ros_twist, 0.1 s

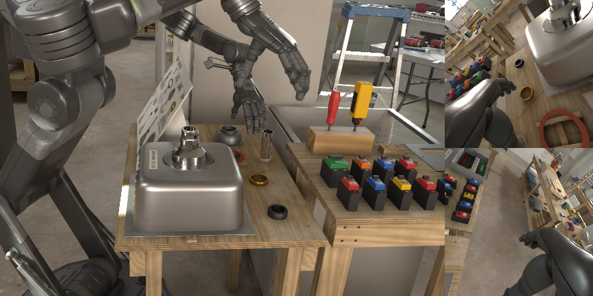R 529 -186 392, -1 0 -100, 100 0 -1, 96, tips 15 -12 123, 21 106 124, 4 106 125, -13 107 122, -28 104 102. L 377 255 134, 1 -1 -100, -63 78 -2, 96, tips 16 20 118, 21 -114 119, 4 -116 120, -13 -117 116, -28 -111 98. Base. Camera 675 -995 623, -25 88 -41, 95 30 7

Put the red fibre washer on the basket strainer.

right_twist: {linear: {x: 0.000, y: 0.000, z: 0.000}, angular: {x: 0.00, y: 0.00, z: 0.00}}
right_gripper: {position: 0.096}
right_thumb: {thumb_x: 0.000, thumb_y: 0.000, thumb_z: 0.000}
right_index: {index_x: 0.000, index_y: 0.000, index_z: 0.000}
right_middle: {middle_x: 0.000, middle_y: 0.000, middle_z: 0.000}
right_ring: {ring_x: 0.000, ring_y: 0.000, ring_z: 0.000}
right_little: {little_x: 0.000, little_y: 0.000, little_z: 0.000}
left_twist: {linear: {x: -0.111, y: 0.014, z: -0.192}, angular: {x: -0.01, y: -0.02, z: -0.54}}
left_gripper: {position: 0.096}
left_thumb: {thumb_x: 0.000, thumb_y: 0.000, thumb_z: 0.000}
left_index: {index_x: 0.000, index_y: 0.000, index_z: 0.000}
left_middle: {middle_x: 0.000, middle_y: 0.000, middle_z: 0.000}
left_ring: {ring_x: 0.000, ring_y: 0.000, ring_z: 0.000}
left_little: {little_x: 0.000, little_y: 0.000, little_z: 0.000}
cmd_vel: {linear: {x: 0.000, y: 0.000}, angular: {z: 0.00}}
